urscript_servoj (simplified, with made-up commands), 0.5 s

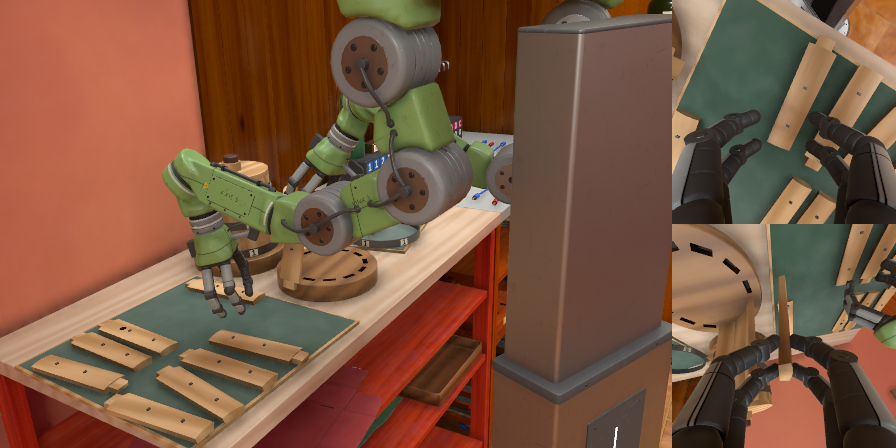R joints -32 -23 72 72 38 -104 -43, 497 95 233, 43 38 -82, -38 90 22, 6, tips 19 -10 146, 18 12 146, -18 12 146, -18 -10 146. L joints 21 -19 71 51 67 -147 1, 429 295 100, -12 -18 -98, -76 64 -2, 51, tips 19 34 146, 18 -33 146, -18 -34 146, -18 34 146. Torso joints 826. Base. Camera -606 755 643, 78 -53 -34, -57 -82 -5
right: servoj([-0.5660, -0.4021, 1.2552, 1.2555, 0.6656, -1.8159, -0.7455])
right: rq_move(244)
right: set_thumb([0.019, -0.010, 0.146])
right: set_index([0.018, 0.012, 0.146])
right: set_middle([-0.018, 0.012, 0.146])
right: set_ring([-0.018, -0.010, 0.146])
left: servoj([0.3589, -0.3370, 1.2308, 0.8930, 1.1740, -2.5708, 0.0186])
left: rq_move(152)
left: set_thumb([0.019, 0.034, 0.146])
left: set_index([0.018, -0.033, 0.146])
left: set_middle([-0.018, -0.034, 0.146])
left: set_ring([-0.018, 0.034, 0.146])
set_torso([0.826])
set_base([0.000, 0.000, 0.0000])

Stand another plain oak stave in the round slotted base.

right: servoj([-0.5063, -0.3191, 1.2865, 1.1665, 0.6985, -1.9900, -0.8948])
right: rq_move(255)
right: set_thumb([0.019, 0.014, 0.132])
right: set_index([0.018, -0.025, 0.124])
right: set_middle([-0.018, -0.023, 0.124])
right: set_ring([-0.018, 0.025, 0.124])
left: servoj([0.2653, -0.6147, 1.0234, 1.4477, 0.8904, -2.3684, -0.4744])
left: rq_move(149)
left: set_thumb([0.019, 0.033, 0.146])
left: set_index([0.018, -0.034, 0.146])
left: set_ring([-0.018, 0.033, 0.146])
